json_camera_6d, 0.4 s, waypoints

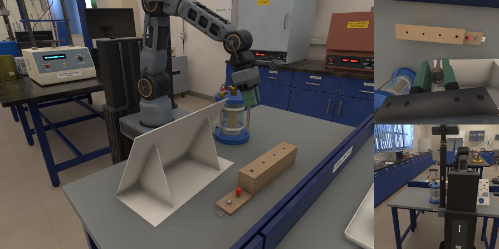R 210 -77 752, 28 94 21, -55 34 -76, 24. Base. Camera 1334, -3 -92 -39
{"arm": {"position": [0.210, -0.077, 0.752], "rotation": [0.785, -0.102, -0.611, -0.551, 0.338, -0.763], "gripper": 0.024}, "base": [0.000, 0.000, 0.000]}

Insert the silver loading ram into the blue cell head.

{"arm": {"position": [0.212, -0.179, 0.861], "rotation": [0.915, -0.221, -0.337, -0.234, 0.389, -0.891], "gripper": 0.016}, "base": [0.000, 0.000, 0.000]}
